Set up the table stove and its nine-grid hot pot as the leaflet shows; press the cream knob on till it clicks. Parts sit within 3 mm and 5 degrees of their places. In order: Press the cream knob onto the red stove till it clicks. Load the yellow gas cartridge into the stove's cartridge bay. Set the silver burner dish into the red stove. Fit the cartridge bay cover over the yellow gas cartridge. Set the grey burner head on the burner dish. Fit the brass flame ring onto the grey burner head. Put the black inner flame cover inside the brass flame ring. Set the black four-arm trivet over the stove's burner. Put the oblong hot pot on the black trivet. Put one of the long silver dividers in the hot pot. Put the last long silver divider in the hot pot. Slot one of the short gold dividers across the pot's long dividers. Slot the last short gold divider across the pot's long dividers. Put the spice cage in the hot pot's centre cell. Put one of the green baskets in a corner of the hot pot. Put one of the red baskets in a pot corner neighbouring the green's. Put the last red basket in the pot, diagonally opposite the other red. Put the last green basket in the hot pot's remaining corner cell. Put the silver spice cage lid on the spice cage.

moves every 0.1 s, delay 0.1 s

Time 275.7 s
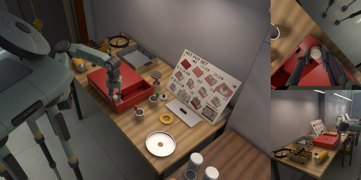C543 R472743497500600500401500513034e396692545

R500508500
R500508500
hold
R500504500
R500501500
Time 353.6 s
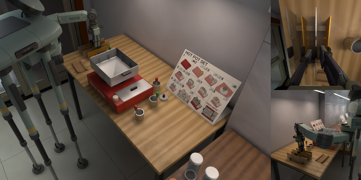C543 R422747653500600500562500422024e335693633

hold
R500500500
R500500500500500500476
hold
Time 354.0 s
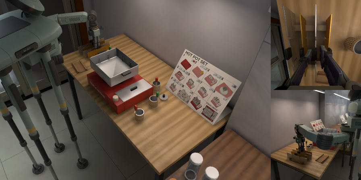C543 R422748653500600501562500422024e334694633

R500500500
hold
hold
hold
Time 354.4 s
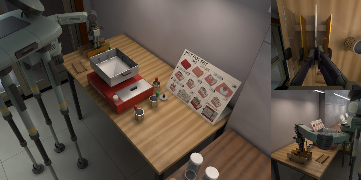C543 R422749653500600500562500422008e334694633

hold
hold
R500489500
R500477500
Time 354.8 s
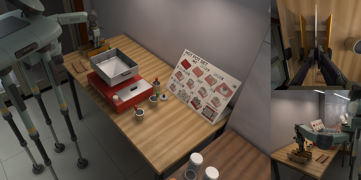C543 R422748653500600500562500422008e334694633

R501463498500501500500
R502454494500502500500
R505446485500506500500
R509446474500511500500
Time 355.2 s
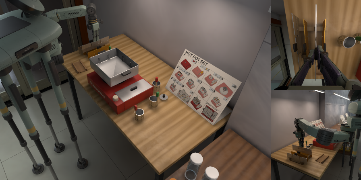C543 R423732652500600501560500420008e335687632

R514448463500516500500
R516454456499519500500e518481500
R517458452499521501500e521482501
R517461450499522501500e524482501
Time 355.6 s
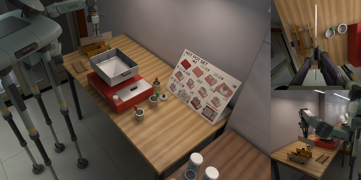C543 R428712636501600500540500409008e341677631

R518465448500523500500
R520469444500524500500
R521476442499525500500
R522482440499526500500
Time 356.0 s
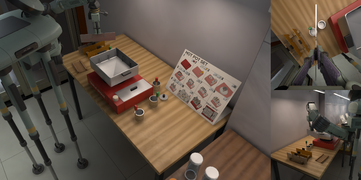C543 R436698614500600501509501400008e351670631

R521490441499526500500
R521494439499526500500
R522498438499527500500
R522499438500527500500
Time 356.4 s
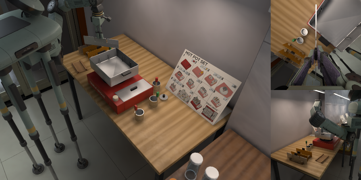C543 R445694590500600500472500404008e368664630

R523500437499527500500
R522500438499526499500e560500488
R522501440499526499500e566508487
R520502445499524499500e560506482
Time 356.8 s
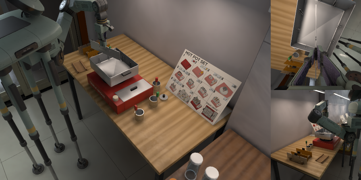C543 R453694564500600500438500421008e390661626

R516504457499519500500
R511506470499513500500
R506505485499507499500
R502503495
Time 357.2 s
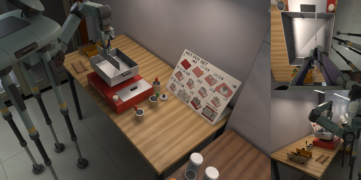C543 R459696548500600500421500438008e409662619

R500501499
hold
hold
R500506501501500501500
R500511501
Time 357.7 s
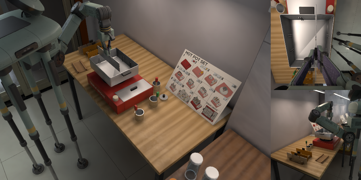C543 R459696548501600499421500439008e410663619

R500514500
R500513500
R500513500
R500512500
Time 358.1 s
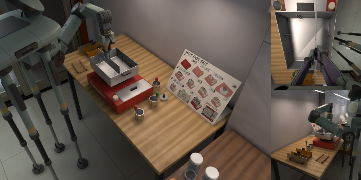C543 R459702548500600500421500439008e410664620

R500510500
R500509500
hold
hold
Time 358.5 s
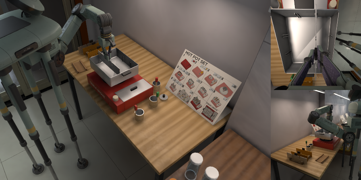C543 R459706548500600500421500439008e410666621

hold
R500508500
R499517500499500499500
R499521500
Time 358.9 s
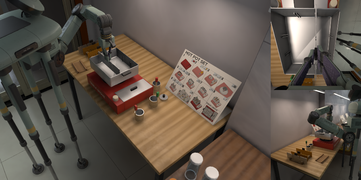C543 R459709548500600500421500439008e411667621

R500519500
R500514500
R500509500
R500504500
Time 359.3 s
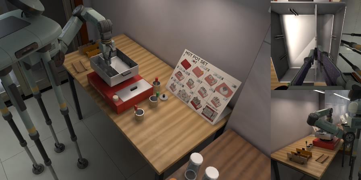C543 R459716548501600499421500439008e410670623

hold
R500500500
hold
R500501500500500500510
hold
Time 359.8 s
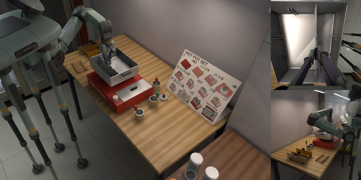C543 R459716548500600499421500439008e411670623

hold
hold
R500498500
R500489500
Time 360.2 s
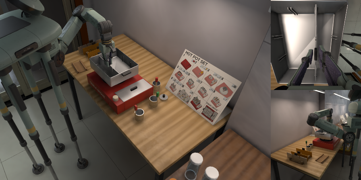C543 R459717548500600499421500439018e411670623

R500477501
R498468504500499500500
R496464508500497500506
R492471518500493500500
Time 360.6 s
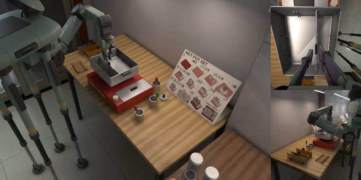C543 R459707549501600499421500439018e409668622

R489484529500489501500
R484499543500484501500
R479511552501481500500
R476517558501478500500
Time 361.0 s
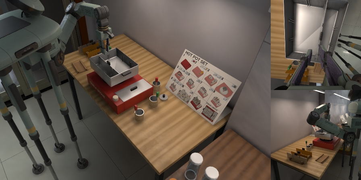C543 R454702562500600499433500426024e399666626

R475518560500477500500e443524522
R475519561500477501500
R475519560500478501500
R476519559501478501500e439506500
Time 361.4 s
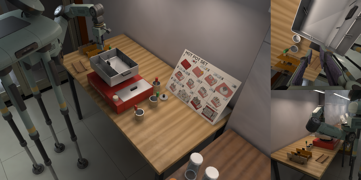C543 R444709587501600499460499408024e375675635

R475519561501477500500e437502494
R475518561501477501500
R476518561501477500500
R477518559501477500500e459502488
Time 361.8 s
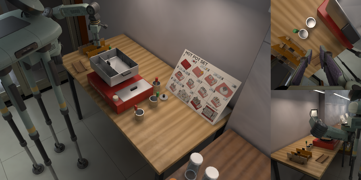C543 R433717612500600499491499400024e351679635

R476518559501477500500e462494484
R475517560501478501500
R476518561501478501500
R476519561501477500500
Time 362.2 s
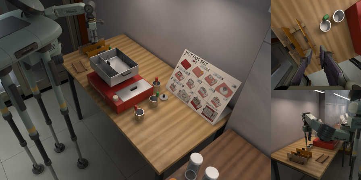C543 R423724636500600499523499403024e336680630

R477519559501478500500
R477522558501478500500
R479524553501480500500
R485524539501486500500
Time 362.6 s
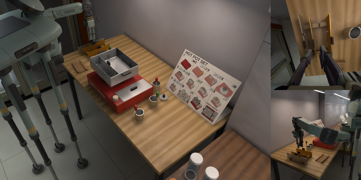C543 R413733660500600499552499415024e330685629

R491521524501491500500
R497514512
hold
R501501501
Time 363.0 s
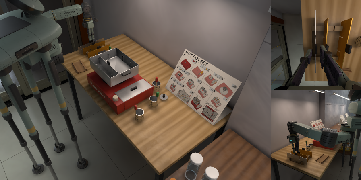C543 R410740669500600500562499421024e329689629

hold
hold
hold
R500510499500499501500
R500519499
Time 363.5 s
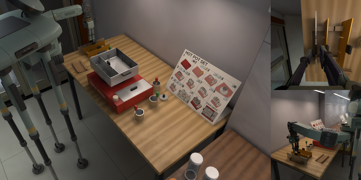C543 R410740669500600500562500421024e329689629

R500522499
R500517500
R500510499
hold
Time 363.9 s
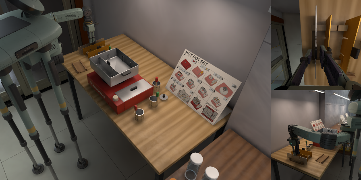C543 R410748669499600500562500422024e329692630

hold
R500499501500500500476
hold
R500500500
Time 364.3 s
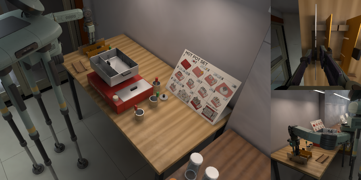C543 R410748669499600500562500422023e329693630

hold
hold
hold
hold
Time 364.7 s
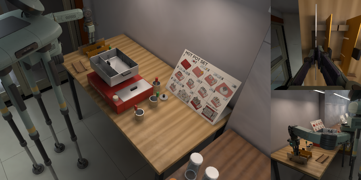C543 R410748669499600500562500422008e329693630

hold
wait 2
R500489500
R500477500
R501464499
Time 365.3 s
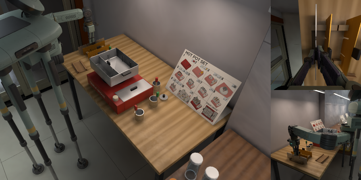C543 R410747669499600500562500422008e329692630

R503456495500502500500
R508449486500506500500
R514446476500510500500
R522452464500515500500
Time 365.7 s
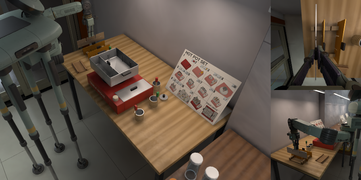C543 R411731666500600500560500420008e331684628

R526461456500518500500
R529467451499520500500
R530469449499521500500
R530470448499522501500
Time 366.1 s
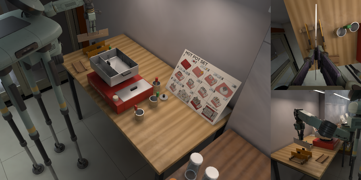C543 R421713650500600501539501408008e336675628

R531471448500522500500
R530474448500522500500
R531476447499522500500
R532480446499522500500
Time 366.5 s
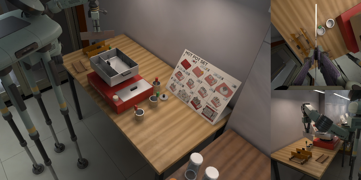C543 R433701628500600501509501400008e348668629

R533484445499523500500
R533489443500524500500
R533493444500523500500
R533496443499523500500
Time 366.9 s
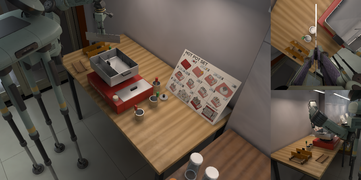C543 R446695606499600501477501403008e365662629

R533498444499523500500e558504498
R534499444499524499500e564511497
R534500443499524499500e563508490
R532501446500522499500
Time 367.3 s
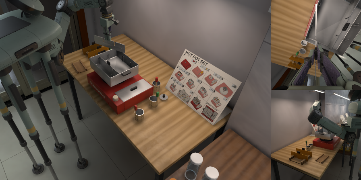C543 R460693583499600501446500416008e388662627

R530502449500521499500
R523504461500517499500
R516506473499512500500
R509505486
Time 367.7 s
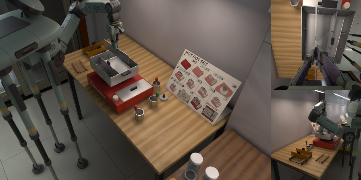C543 R472694563499600501424500435008e408662619

hold
R501501500500500499500
hold
hold
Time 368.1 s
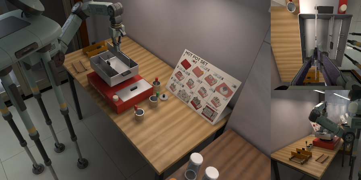C543 R474696559500600501421500439008e412662617

hold
R499505501
R499511500500501500500
R500514500
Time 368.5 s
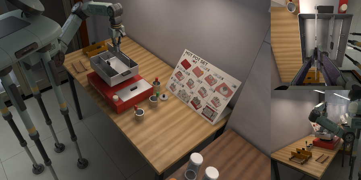C543 R474697559500600501421500439008e411663618

R500513500
R500512500
R500512500
R500511500
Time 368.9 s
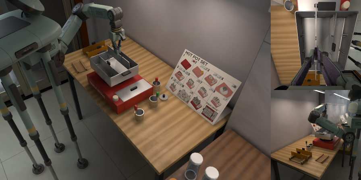C543 R474703559500600501420500440008e412665619

R500509501
R500504500
hold
hold
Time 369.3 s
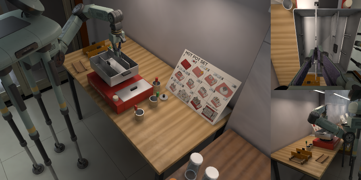C543 R474706559500600501420500440008e412667620

hold
R500508500499500500500
R499517500
R499522500499500501500
R500520500
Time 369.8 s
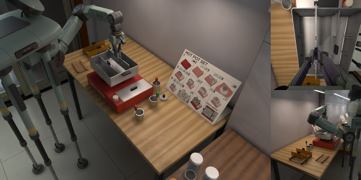C543 R474709559500600500420500440008e412668621

R501515500
R500509500
hold
R500501500
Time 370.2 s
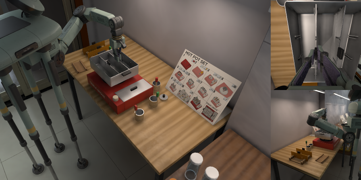C543 R474716559499600499420499440008e412671623

hold
R500500500
R500500500500500500510
hold
hold
